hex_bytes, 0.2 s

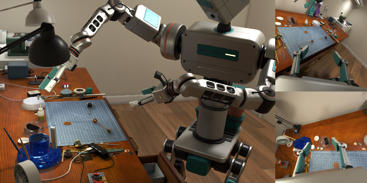R -359 548 1423, -50 71 -50, -48 26 84, 85. L 52 573 1439, -70 48 53, 47 -24 85, 100. Camera 745, 3 35 94, 100 -8 0

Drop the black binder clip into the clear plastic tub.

done
